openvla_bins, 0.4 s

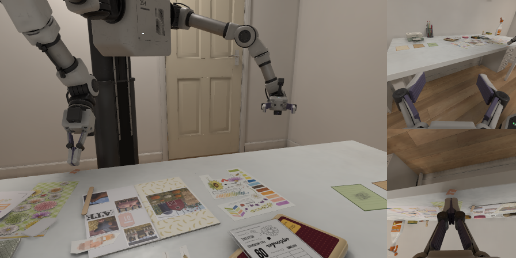R -307 78 706, 5 91 -41, 100 -2 7, 0. L 333 -73 1074, -26 32 -91, -97 -6 25, 96. Camera 291, 0 -97 -26

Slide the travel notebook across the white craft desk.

129 125 129 128 128 128 3 128 128 129 128 128 128 255
